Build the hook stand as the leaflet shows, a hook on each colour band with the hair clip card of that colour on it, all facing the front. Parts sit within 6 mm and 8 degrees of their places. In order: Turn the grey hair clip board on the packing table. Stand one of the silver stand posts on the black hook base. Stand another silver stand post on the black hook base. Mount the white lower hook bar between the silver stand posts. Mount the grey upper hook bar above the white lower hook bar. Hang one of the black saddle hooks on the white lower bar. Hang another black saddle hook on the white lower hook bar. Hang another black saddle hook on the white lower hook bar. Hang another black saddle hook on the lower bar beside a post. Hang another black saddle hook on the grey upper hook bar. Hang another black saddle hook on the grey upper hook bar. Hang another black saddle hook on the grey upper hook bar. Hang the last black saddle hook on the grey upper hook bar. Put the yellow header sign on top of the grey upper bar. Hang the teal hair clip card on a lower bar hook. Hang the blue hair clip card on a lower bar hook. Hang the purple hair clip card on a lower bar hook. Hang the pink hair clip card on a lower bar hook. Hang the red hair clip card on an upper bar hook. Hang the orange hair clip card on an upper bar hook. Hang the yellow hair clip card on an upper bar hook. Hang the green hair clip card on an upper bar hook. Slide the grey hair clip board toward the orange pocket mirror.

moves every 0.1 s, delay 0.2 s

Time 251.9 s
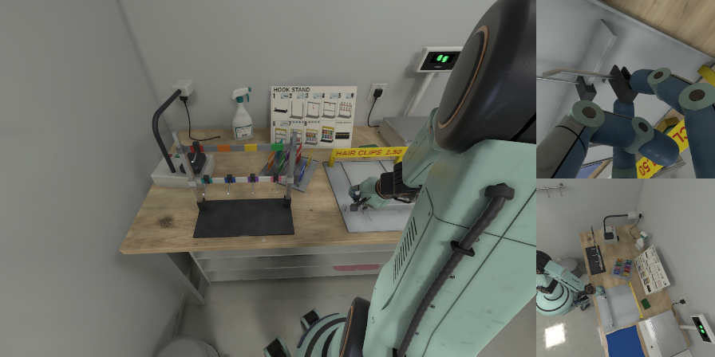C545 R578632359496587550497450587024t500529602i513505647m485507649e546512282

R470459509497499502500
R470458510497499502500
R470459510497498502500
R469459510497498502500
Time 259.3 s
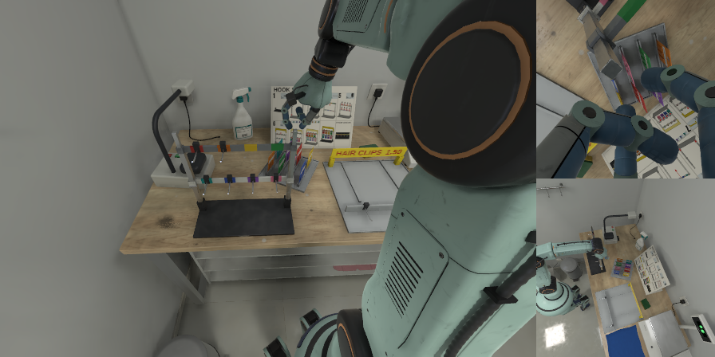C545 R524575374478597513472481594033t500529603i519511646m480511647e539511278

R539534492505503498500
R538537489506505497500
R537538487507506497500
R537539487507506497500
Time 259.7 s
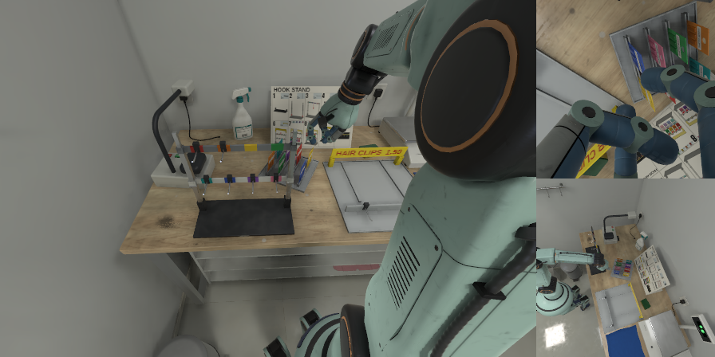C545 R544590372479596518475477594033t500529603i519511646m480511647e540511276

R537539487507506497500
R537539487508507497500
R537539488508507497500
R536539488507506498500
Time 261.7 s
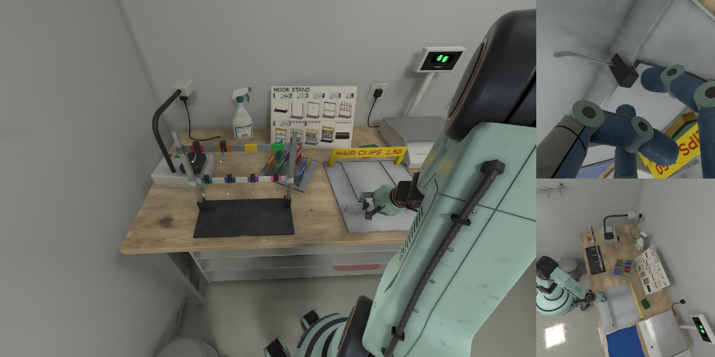C545 R591642357497586551496449586033t500529602i519511646m480511647e557516292

R499507502
R499504501
Rt500500499
hold
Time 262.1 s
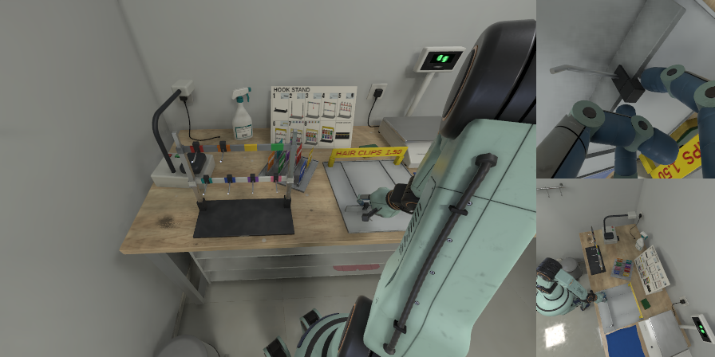C545 R591646359497586551496449586033t500529603i519511646m480511647e559517295

hold
Rt500500501i497498501m503498501
Rt500500501
hold
Ri497498500m503498500
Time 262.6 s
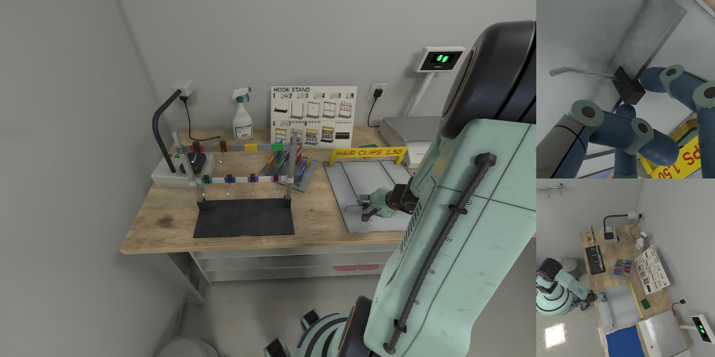C545 R591646359497586551496449586032t500529602i519511647m481511647e559518295

Ri497498500m503498500
R500500500499500500500t500500499
Rm503498500
Rm503497500
Rt500500501
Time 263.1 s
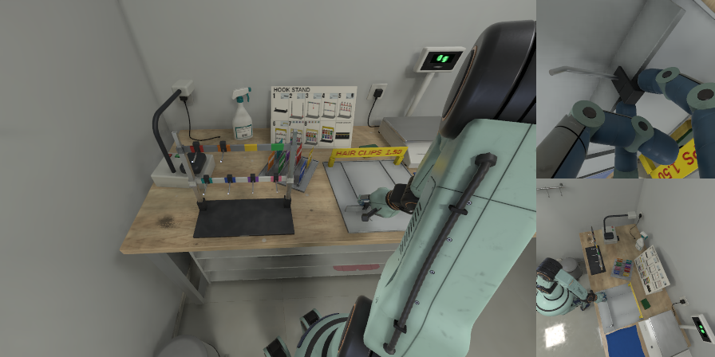C545 R591645359497586550496449586029t500529602i516510648m484510649e559517295

hold
Ri498499500
hold
hold
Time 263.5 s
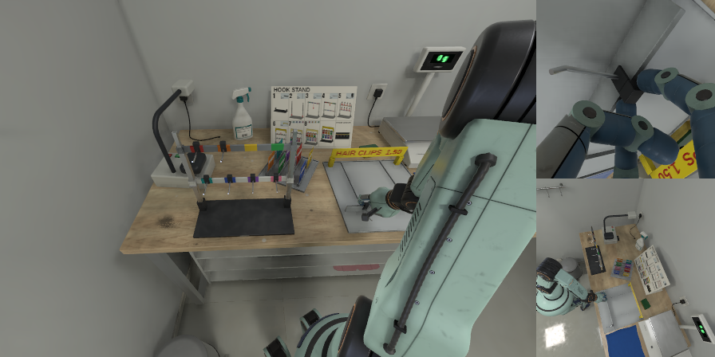C545 R591645359497586550496450586027t500529603i516510648m485509649e559517295

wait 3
R501500500
hold
hold
Rt500500499
Ri498499500
hold
hold
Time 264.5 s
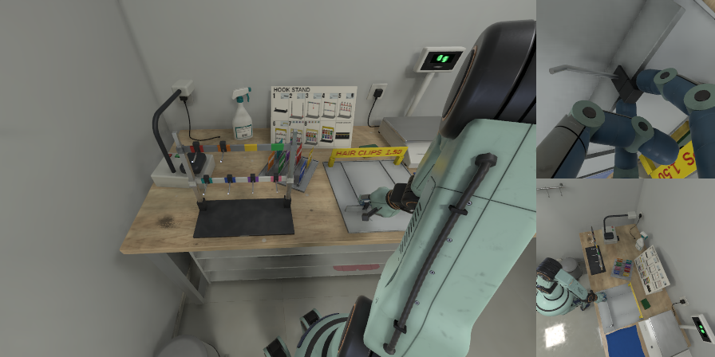C545 R591645359497586550496450586027t500529602i516510648m485509649e559517295

Ri500499500m499500500
Ri494495497m506496497
Rm506496497
hold
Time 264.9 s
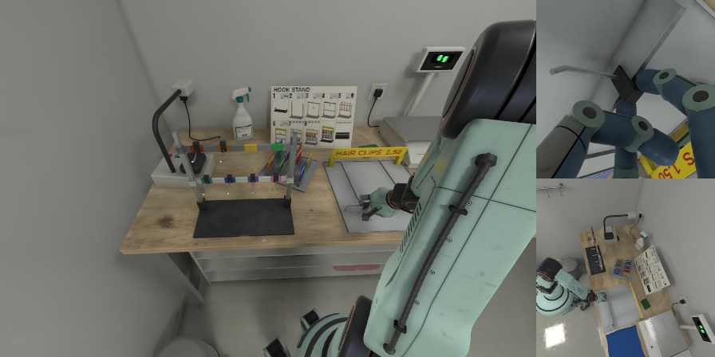C545 R591645359497586550496450586027t500529602i515510649m485509649e559517295

hold
hold
hold
hold
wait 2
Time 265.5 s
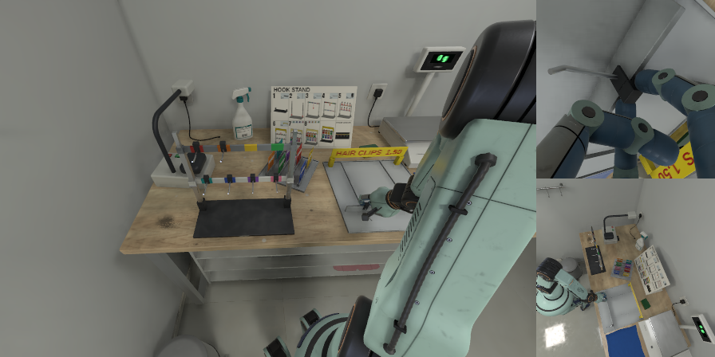C545 R591645359497586550496450586026t500529602i515509649m486508649e559517295

hold
R500496499
R500492499
R500485499
R498479500
R493474503
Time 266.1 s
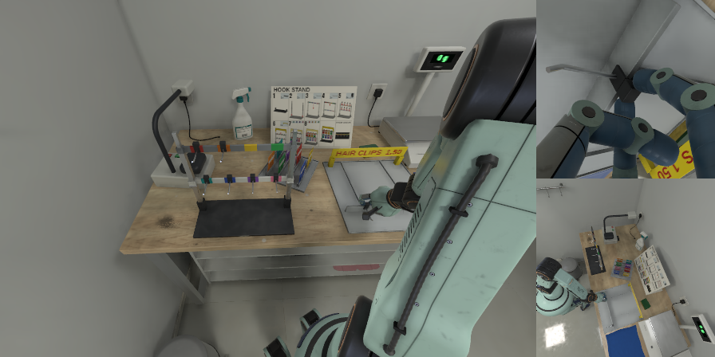C545 R591644359497586550496450586025t500529602i515507648m486507649e558517294

R486472507500499500500
R476470511501498500500
R468469513501498500500
R463468514501497500500
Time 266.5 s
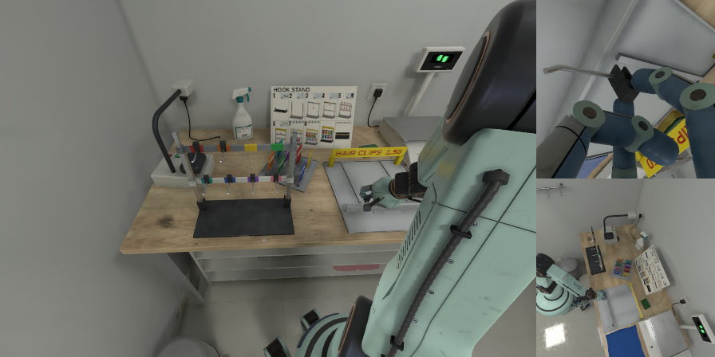C545 R588633360497586550496450586024t500529602i514506648m486506648e551513286

R462467515501497501500
R462467515500497501500
R462467515500497501500
R462467516501497501500
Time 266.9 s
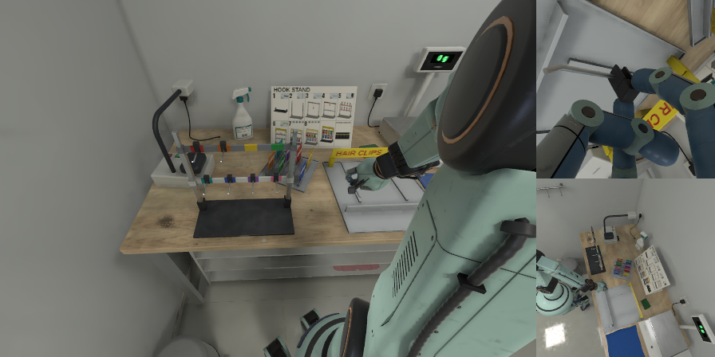C545 R573619366495586552492448585024t500529602i514506648m486506648e542510275

R462468516501497500500
R461467515501497500500
R462467515501497501500
R462467515501497501500
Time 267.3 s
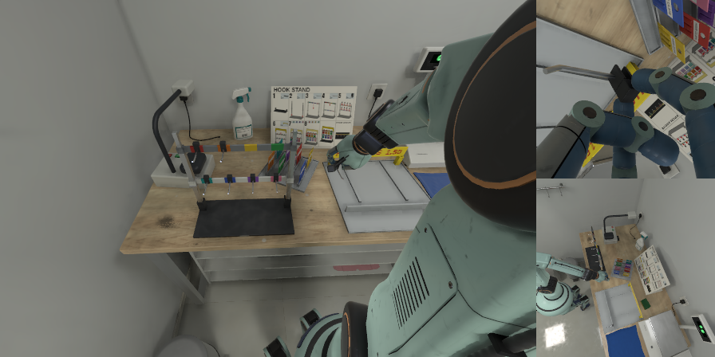C545 R556604373493585552488448585024t500529602i514506648m486506648e538509267

R462468515501497501500
R462468515501497501500
R461467515501497500500
R462470513501497500500
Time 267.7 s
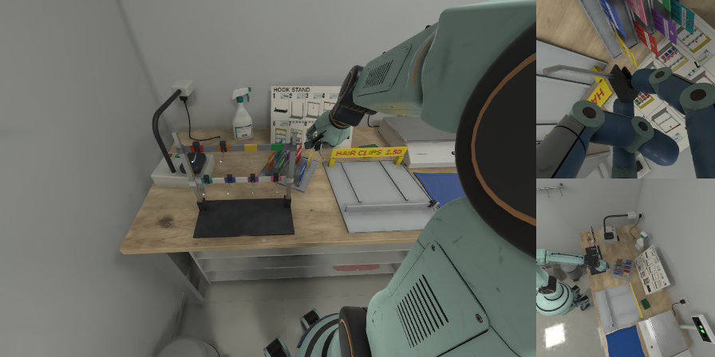C545 R539590380491585552485447583024t500529602i514506648m486506648e539509264

R462471511
R463476504500500501500
R463482495499501501500
R462488486498503500500
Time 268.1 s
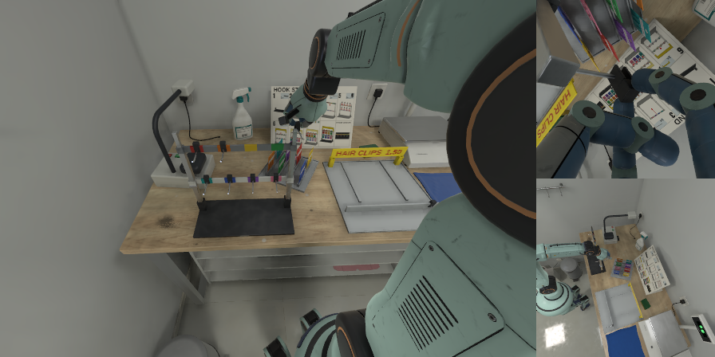C545 R521576386489584553482446582024t500529602i514506648m486506648e539509267

R463494479498504500500
R463499471497506501500
R465503466496507501500
R469505468496507500500
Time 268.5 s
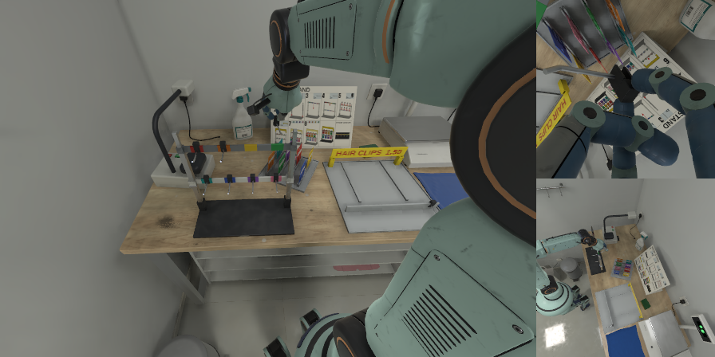C545 R505570380492586551485448584024t500529602i514506648m486506648e540509266

R473505472497506500500
R482504481497504501500
R489502489498503501500
R495501495
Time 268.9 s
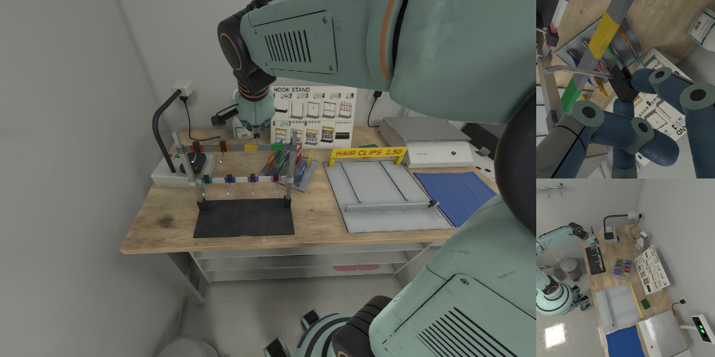C545 R491572366497588548494452588024t500529602i514506648m486506648e542509264

hold
hold
hold
hold
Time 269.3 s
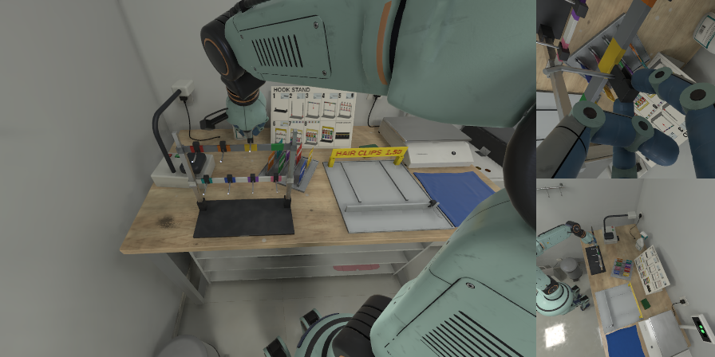C545 R488573363498589546496454589024t500529602i514506648m486506648e542509264

R499501500
R499502501499501501500
R500503501
R500506501500501501500
R500508500500501501500
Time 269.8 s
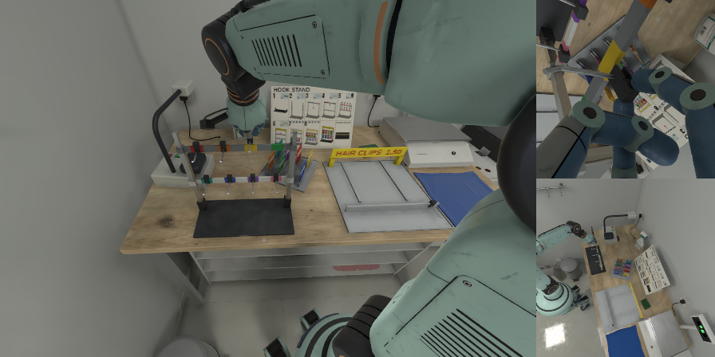C545 R488573363498589546498454589024t500529602i514506648m486506648e542509265

R500510500
R500512500
R500510500
R500506500
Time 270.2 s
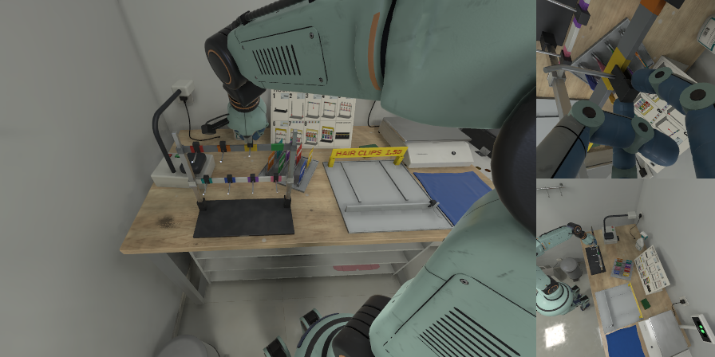C545 R488577363497589546499454589024t500529602i514506648m486506648e541509265

hold
R500501500
hold
hold
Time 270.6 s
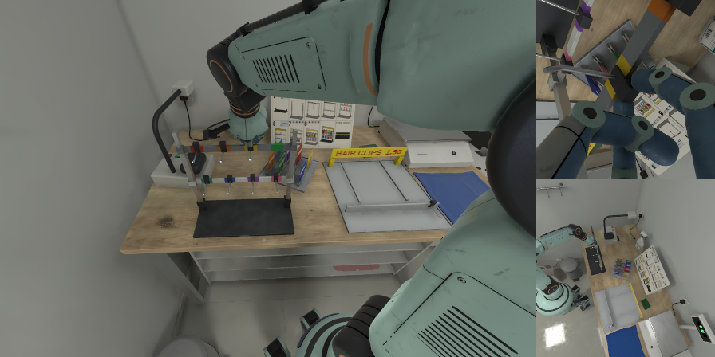C545 R488580363497589546499454589024t500529602i514506648m486506648e541509265

Ri503502500m497502500
hold
Rm497502500
Ri503502500m497502500
Ri503503500m497502500
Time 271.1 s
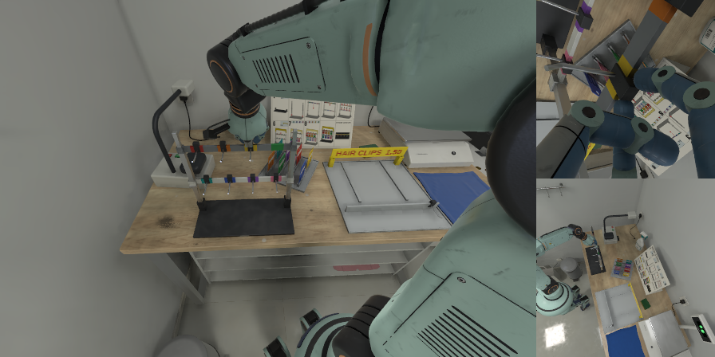C545 R488580363497589546499454589027t500529602i517507648m484508648e541509265

Rm498503499
Ri502503499m498503499
Ri501502499
Ri500501499m499501499
hold
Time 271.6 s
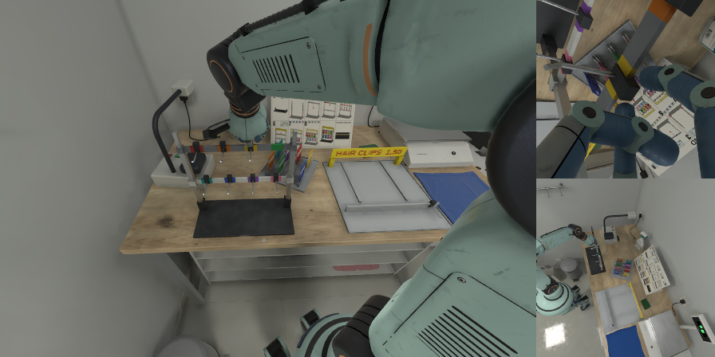C545 R488580363497589546499454589034t500529602i520511647m480511647e541509265

hold
hold
R500497498
R500492497
R502486495
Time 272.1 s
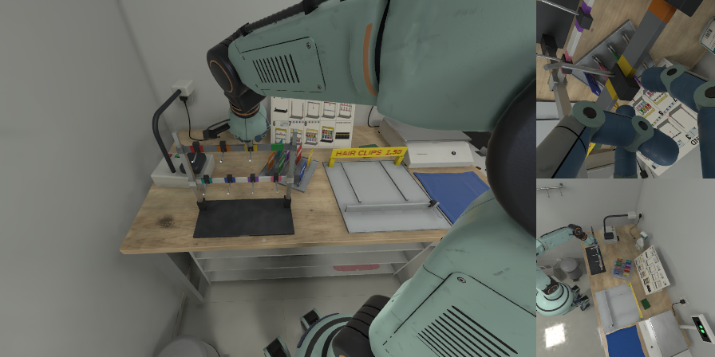C545 R488579363497589545499455589034t500529602i520511647m480511647e541509265

R506481494499499500500
R517480497497497501500
R530483501495496501500
R543485505493494501500
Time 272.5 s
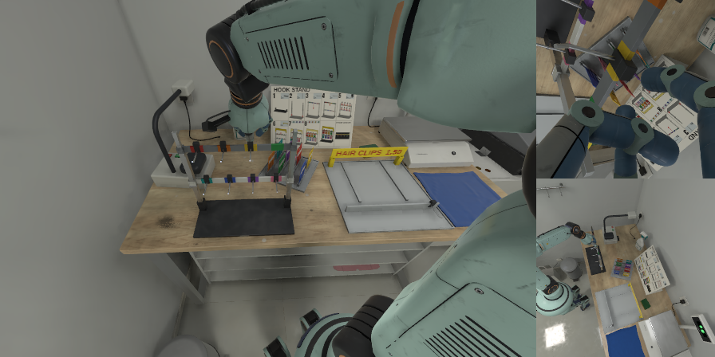C545 R490573361496589544498455589034t500529602i520511647m480511647e543509263

R550487508492493501500
R552489508492493501500
R552492508493493501500
R552498507495494501500
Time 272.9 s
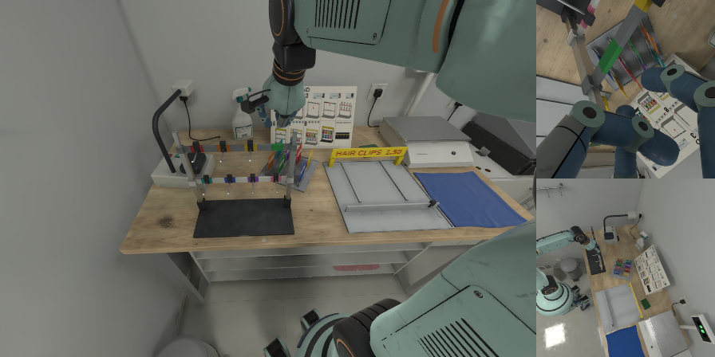C545 R509566363490593534490465593034t500529602i520511647m480511647e542508258

R551504505497496500500
R550511502
R549517500501501499500
R546523498504502499500
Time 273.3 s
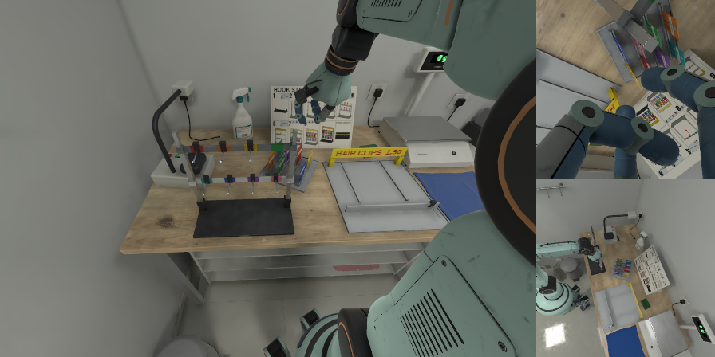C545 R532566366485595527484470594034t500529602i520511647m480511647e539509261

R546528497506503499500
R547530496507504498500
R546530496507504498500
R546531496507504498500
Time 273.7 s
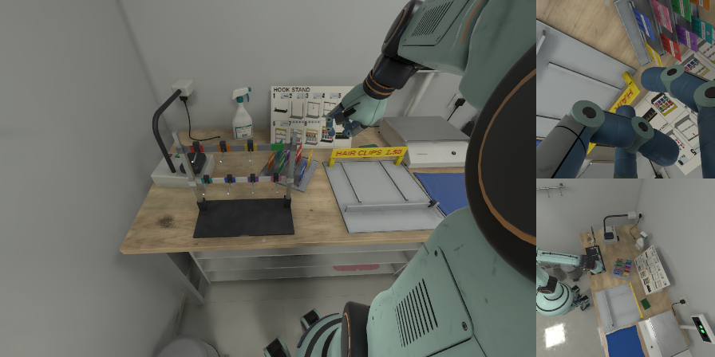C545 R552576365486593534487464592034t500529602i520511647m480511647e537509260

R546531496506504499500
R547531496506504499500
R547531497507504498500
R546530496507504498500
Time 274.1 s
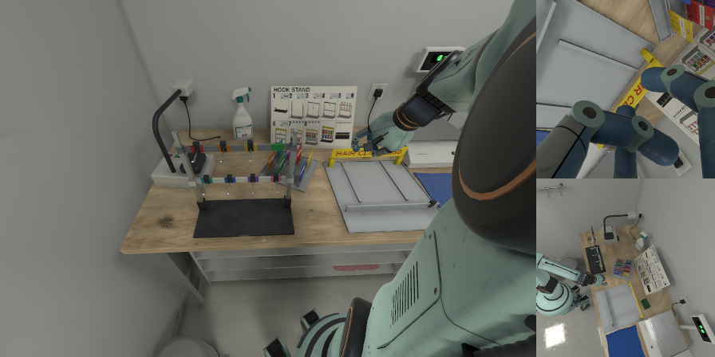C545 R573589364488589544492455589034t500529602i520511647m480511647e536509263

R545530496506504499500
R545530497506505499500
R546531497507505499500
R546531496507504499500
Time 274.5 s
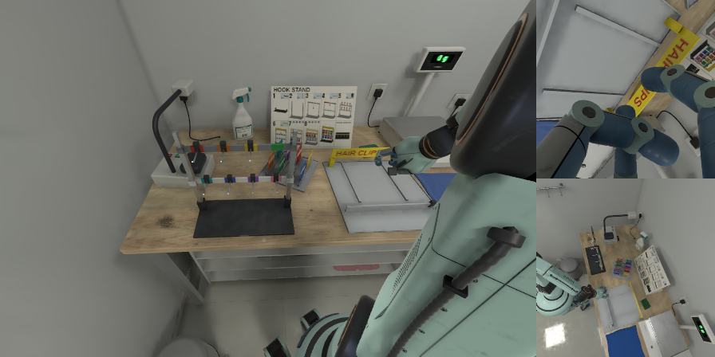C545 R594602363492584554496446584034t500529602i520511647m480511647e542510272

R546531496507504499500
R545530497507504499500
R545530497506504498500
R545530497506504498500
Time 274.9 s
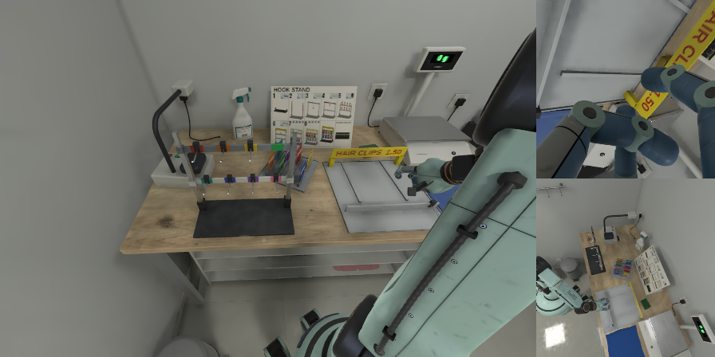C545 R614616361496578563501437578034t500529602i520511647m480511647e556513283

R545530497507504499500
R545530497507504499500
R545530497507504499500
R540527498506503499500
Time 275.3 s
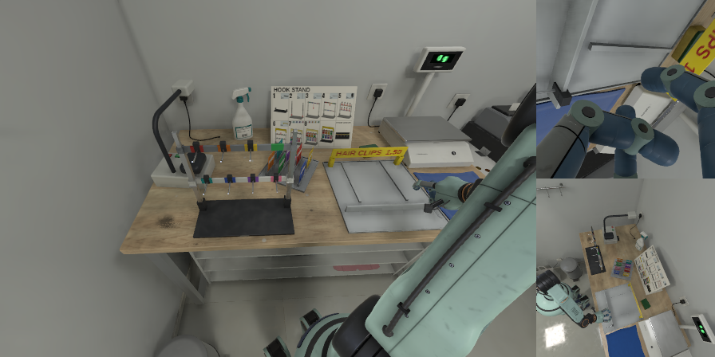C545 R635629360501571570505430571034t500529602i520511647m480511647e575520291

R533523498505503500500
R522516499504502500500
R514510500
R506504500501501499500
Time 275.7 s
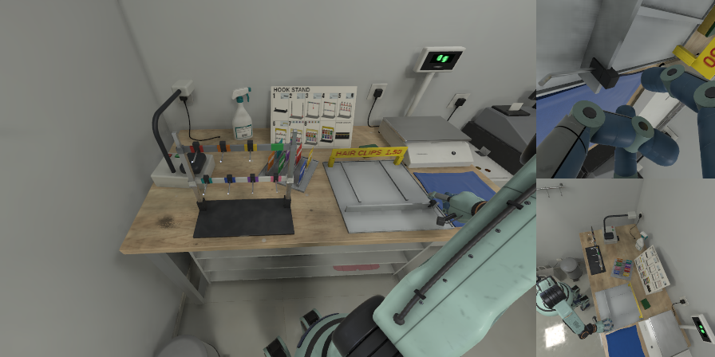C545 R651640358504565576508424565034t500529602i520511647m480511647e593530294

hold
hold
hold
R499503502
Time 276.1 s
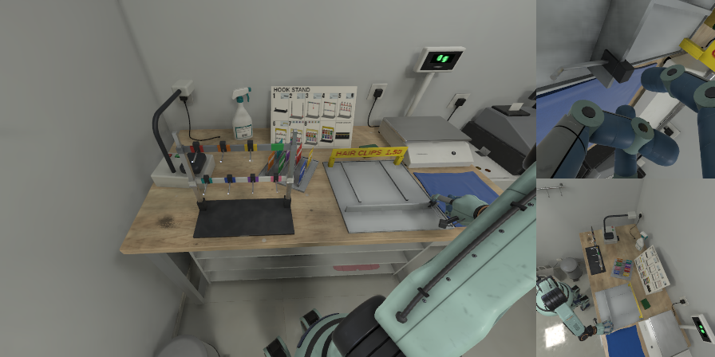C545 R654641358506564577507423564034t500529602i520511647m480511647e597533294

R500506504
R500509505
R500511506
R500510506500499500500
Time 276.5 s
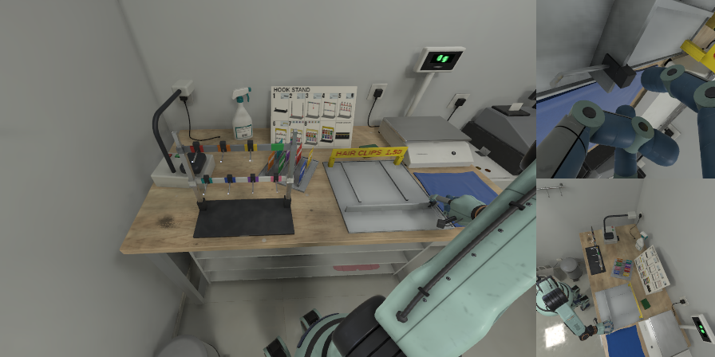C545 R654643359506564577507423564034t500529602i520511647m480511647e598534295

R500507504
R500503501
R500501500
hold
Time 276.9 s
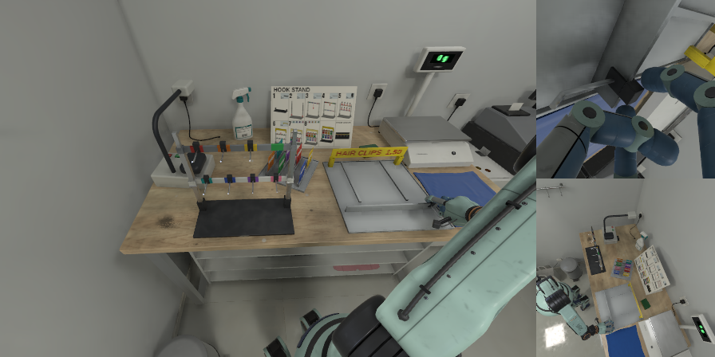C545 R654647362505564577507423564034t500529602i520511647m480511647e600537297

hold
Ri497498501m503498501
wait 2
Ri497498500m503498500
Ri496498500m503498500
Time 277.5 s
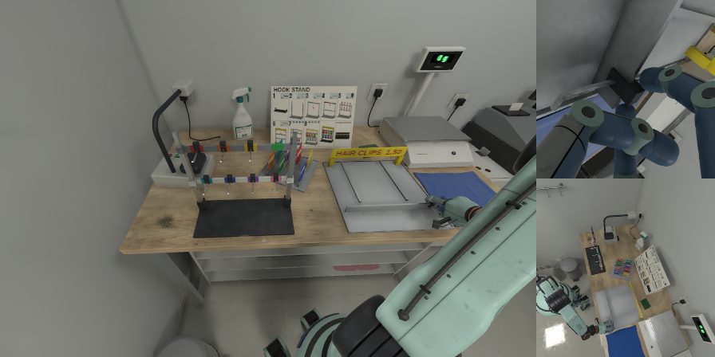C545 R654647362505564577507423564031t500529602i518510647m482510647e600537297

Ri496498500m504498500
Ri496498499
Ri495498498m503499500
Ri494498498m504498500
Ri494498498
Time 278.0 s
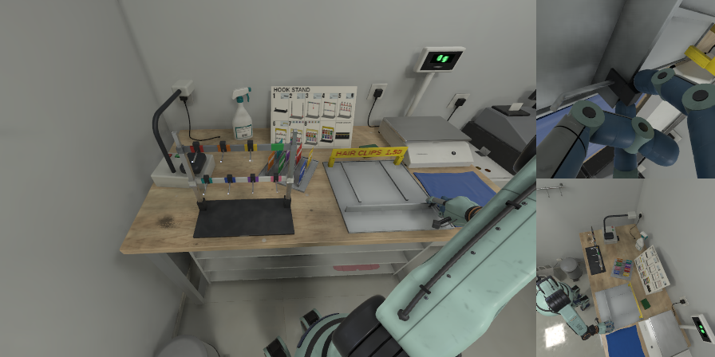C545 R654647362505564577507423564026t500529602i514508648m484509648e600537297

Ri494498498m505497498
Ri493498498
R501500500
R500496500i492498497
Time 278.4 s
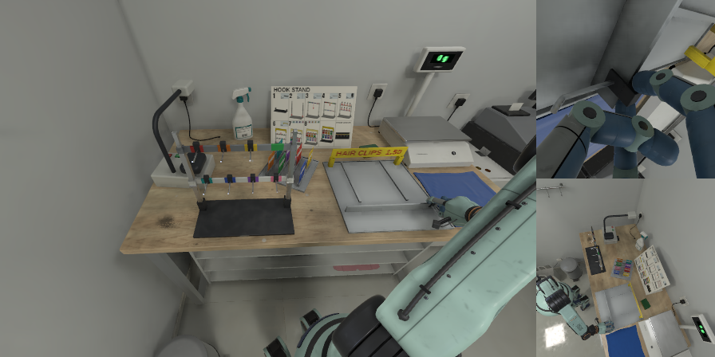C545 R654647362505564577507423564025t500529602i513507648m485509649e600537297

R500491500
R500484500i492499496
R498478500499500501500
R490474501497499501500
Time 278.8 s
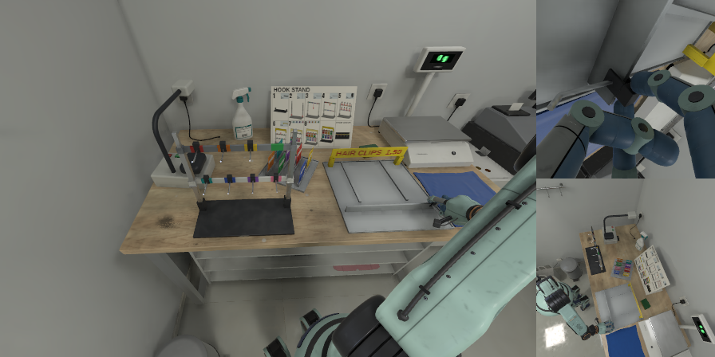C545 R654644362505564577507423564024t500529602i512506647m484507649e598535296

R481472501495499501500
R469471502492498503500
R459470503489496504500
R455470503487496504500
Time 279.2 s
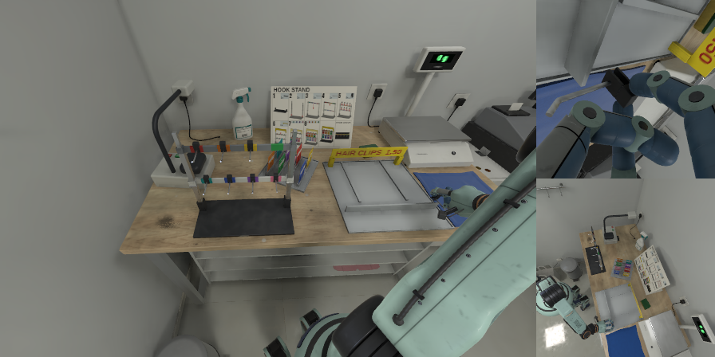C545 R649634362504567574507426567024t500529602i511506647m483507649e590528294

R453470503487496504500
R453471503487496504500
R453470503487495505500
R453470503487495505500
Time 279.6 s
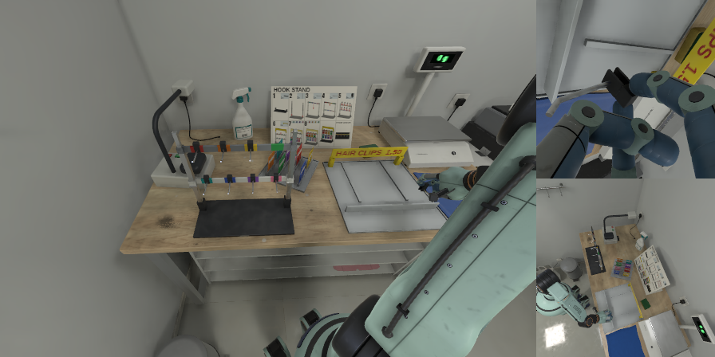C545 R630621363496579561507439579024t500529602i511506647m483507649e572518290

R454471503487496504500
R453470504487496504500
R452470503487496505500
R452470504488496504500
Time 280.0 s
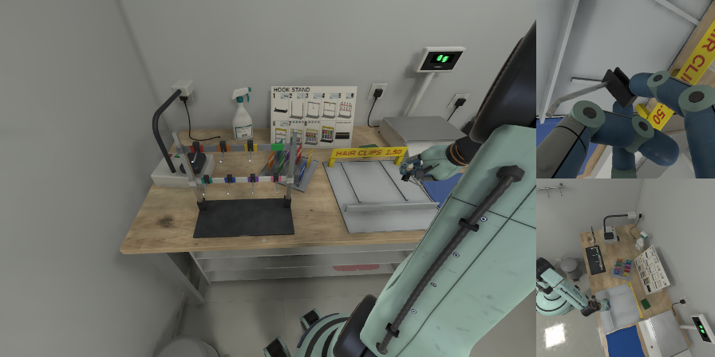C545 R610608363488589545505455589024t500529602i511506647m483507649e557513285

R453471505489496503500
R452472506492497501500
R452472508496499499500
R451472509500500497500
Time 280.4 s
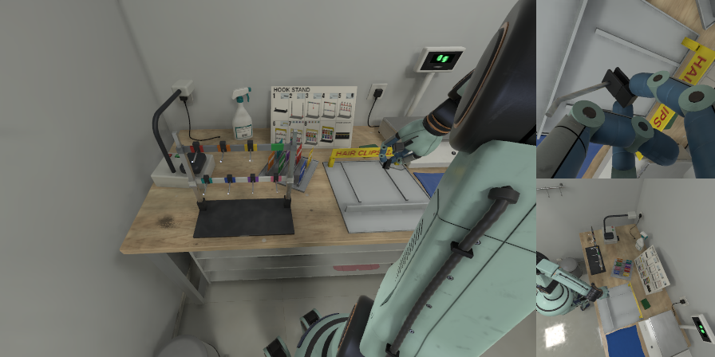C545 R589595365482594528502472596024t500529602i511506647m483507649e548511281

R452474511503501494500
R451474512505501492500
R451474513507501491500
R451475514509502491500
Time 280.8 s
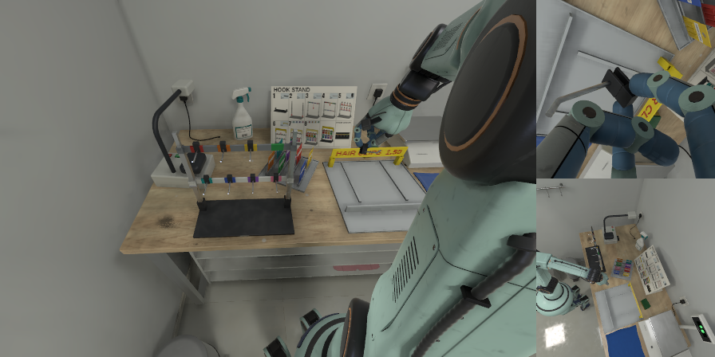C545 R568583369489596526500474596024t500529602i511506647m483507649e540510273

R452475513509502491500
R453475513508502491500
R453476513508502491500
R454480510509502492500
